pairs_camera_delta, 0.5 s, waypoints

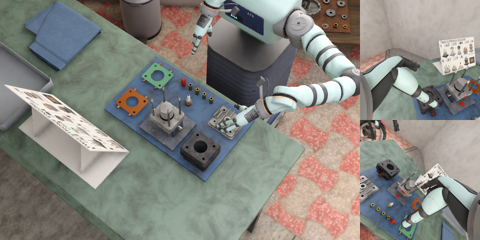R 76 -268 1722, 2 48 88, -62 70 -37, 60, tips 13 -10 103, 13 89 104, 5 37 63. L 157 -12 1608, -54 -4 84, 62 -69 37, 81, tips 13 10 103, 18 -89 104, 3 -90 105. Base. Camera 1719, -2 -48 -87

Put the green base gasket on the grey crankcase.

R: position x=-48 y=+23 z=+66 rotation rx=-0.3 ry=+0.3 rz=-0.1 grip=-32 thumb thumb_x=+0 thumb_y=+23 thumb_z=-13 index index_x=+0 index_y=-24 index_z=-12 middle middle_x=+0 middle_y=+0 middle_z=+0 | L: position x=+0 y=+0 z=+0 rotation rx=+0.2 ry=+0.1 rz=+0.0 | base forward=+0 left=+1 turn_left=+0.0
